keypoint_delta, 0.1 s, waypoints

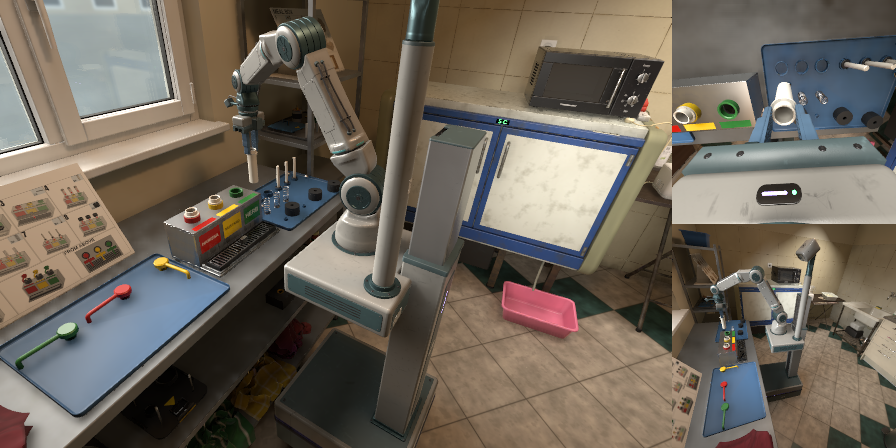R -276 439 1193, 0 100 1, 46 -1 89, 31. Base. Camera 1483, 2 52 85, 100 -5 0

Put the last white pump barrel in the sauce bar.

R484461436515499523487500468 B500500500
